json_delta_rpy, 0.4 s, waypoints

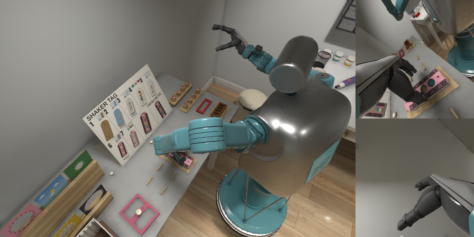R 502 58 423, 52 85 5, 80 -51 33, 96, tips 15 -12 123, 21 106 124, 4 106 125. L 294 403 69, 2 -1 -100, -38 93 -1, 66, tips 15 -6 125, 21 -88 125, 4 -87 126. Base. Camera -120 711 975, 50 -36 -79, -58 -82 0

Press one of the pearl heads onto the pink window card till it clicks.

{"right": {"position": {"x": 0.1, "y": -0.1, "z": -0.3}}, "left": {"position": {"x": -0.1, "y": -0.6, "z": 18.9}, "rotation": {"roll": -0.1, "pitch": 0.0, "yaw": 0.0}, "grip": 0.70, "thumb": {"thumb_x": 0.0, "thumb_y": 0.1, "thumb_z": -0.1}, "index": {"index_x": -0.1, "index_y": -0.1, "index_z": 0.3}, "middle": {"middle_x": 0.0, "middle_y": -0.2, "middle_z": 0.0}}, "base": {"forward": -0.1, "left": 0.0, "turn_left": 0.0}}
